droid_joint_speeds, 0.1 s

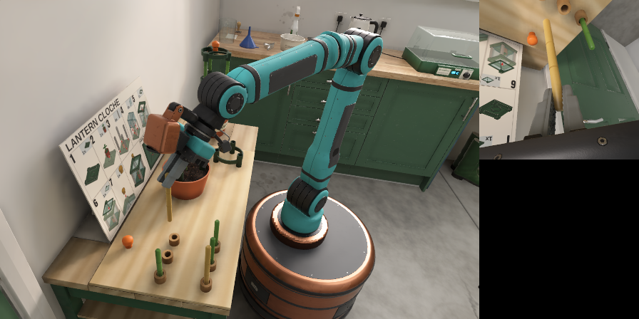R joints -50 -8 106 -1 42 2, 480 502 232, 42 49 -76, -75 66 1, 11. Camera 282 994 675, 7 -81 -58, -98 -15 10

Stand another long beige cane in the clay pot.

[0.31, -0.22, 0.06, -0.01, 0.19, 0.01, 1.00]
